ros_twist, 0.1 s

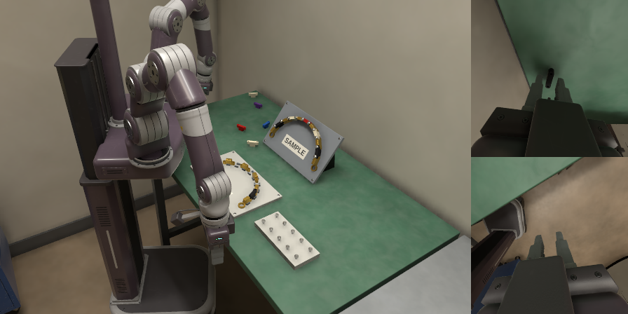R 249 -480 952, 0 0 -100, 22 -97 0, 26. L 170 427 888, -20 -5 -98, 23 -97 0, 27. Base. Camera 267 -1169 1753, 4 81 -59, 100 -4 1

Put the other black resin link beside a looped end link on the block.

right_twist: {linear: {x: 0.000, y: 0.000, z: 0.000}, angular: {x: 0.00, y: 0.00, z: 0.00}}
right_gripper: {position: 0.026}
left_twist: {linear: {x: -0.001, y: 0.006, z: -0.046}, angular: {x: 0.00, y: 0.00, z: 0.00}}
left_gripper: {position: 0.027}
cmd_vel: {linear: {x: 0.000, y: 0.000}, angular: {z: 0.00}}
